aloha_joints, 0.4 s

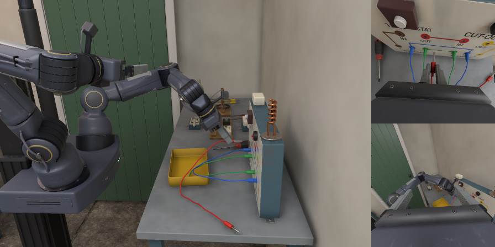R joints -7 -17 -28 109 56 87 86, 329 -204 486, 32 94 -13, 94 -33 -12, 110. L joints 19 71 71 92 69 -77 72, 609 47 158, 58 0 -82, 0 -100 0, 13. Torso joints 541. Base. Camera 574 -1003 625, -11 93 -36, 99 9 -5
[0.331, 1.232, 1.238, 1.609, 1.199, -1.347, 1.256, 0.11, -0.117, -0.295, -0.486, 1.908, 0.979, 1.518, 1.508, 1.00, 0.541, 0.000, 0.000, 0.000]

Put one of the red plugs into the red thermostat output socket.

[0.371, 1.229, 1.254, 1.513, 1.229, -1.302, 1.110, 0.00, -0.117, -0.295, -0.488, 1.910, 0.979, 1.517, 1.504, 1.00, 0.543, 0.000, 0.000, 0.000]
